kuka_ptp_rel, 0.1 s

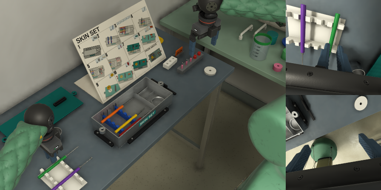R joints 100 65 -89 115 98 -97 51, 678 -353 239, 0 0 -100, 0 -100 0, 110. L joints 78 63 -80 116 -96 91 -27, 682 337 75, 0 0 -100, 98 19 0, 17. Torso joints 645. Camera -65 519 1099, 56 -43 -71, -60 -80 1

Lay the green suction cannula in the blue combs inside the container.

L: PTP_REL {A1 -0.05, A2 0.01, A3 -0.01, A4 -0.02, A5 -0.05, A6 -0.05, A7 -0.02}
